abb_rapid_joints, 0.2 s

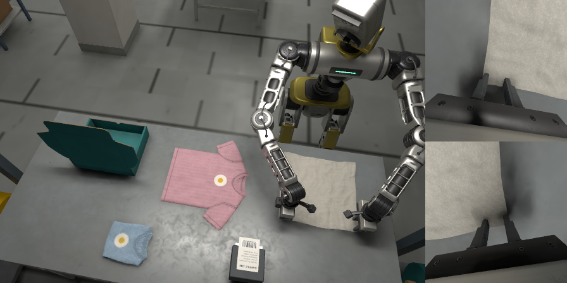R joints 68 17 -78 50 70 -81 -57, 569 -159 13, 0 -1 -100, 100 -2 0, 32. L joints 75 13 -94 46 85 -74 -57, 575 135 15, 0 0 -100, -100 2 0, 32. Torso joints 426. Base. Camera 1023 -381 1207, -53 -8 -84, -15 99 0
T_ROB_R: MoveAbsJ [67.9,17.4,-77.6,50.3,70.0,-80.9,-56.6], vmax, fine, tool0;
T_ROB_R: g_MoveTo 31.7;
T_ROB_L: MoveAbsJ [75.1,13.2,-94.3,45.7,84.6,-74.4,-57.4], vmax, fine, tool0;
T_ROB_L: g_MoveTo 32.0;
Set_torso [426.3];
Set_base [0.0,0.0,0.0];

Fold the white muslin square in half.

T_ROB_R: MoveAbsJ [67.7,17.1,-77.7,49.7,70.0,-80.7,-56.9], vmax, fine, tool0;
T_ROB_L: MoveAbsJ [74.9,12.9,-94.3,44.9,84.6,-74.3,-57.7], vmax, fine, tool0;
Set_base [0.1,-0.1,0.0];
